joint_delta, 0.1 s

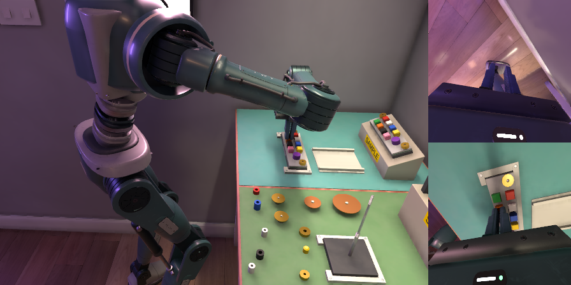R joints 68 42 -87 94 -107 80 -1, 465 -194 851, 0 0 -100, 82 -57 0, 5. L joints 6 2 147 27 164 23 139, -8 320 403, -2 -1 -100, 100 1 -2, 21. Torso joints 430. Base. Camera -238 -822 1454, 45 69 -57, 84 -54 1

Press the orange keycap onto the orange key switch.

R507508503516505509506503 L505497500513506507494500 T499 B500500500
